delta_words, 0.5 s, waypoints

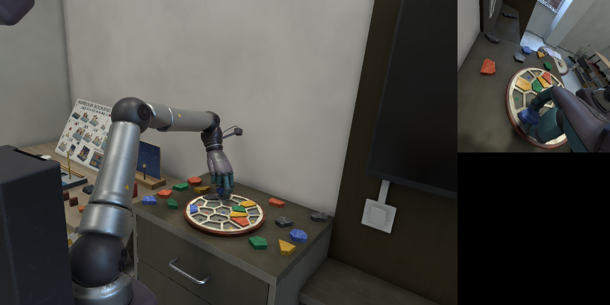R 17 499 1067, 5 99 11, 39 8 -92, 27, tips 15 26 124, 24 66 126, 6 69 125, -11 42 56, -22 42 51. Base. Camera 548, 2 32 95, 100 -6 0

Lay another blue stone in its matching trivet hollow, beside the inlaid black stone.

R down 6 near 2 tipnear 1 cw 1 tipright 1 close 15t502516496i499491498m500494498r501499501l500500500 B500500500
